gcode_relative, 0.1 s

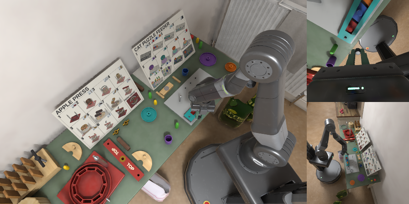R 344 133 103, -18 9 -98, -45 -89 0, 16. Base. Camera 58 488 1068, 43 -16 -89, -40 -92 -3

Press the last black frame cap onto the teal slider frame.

G91 G1 X0.6 Y0.0 Z-0.3 A0.0 B0.0 C0.0 S0.0
M100 (base) 22.3 10.0 0.0
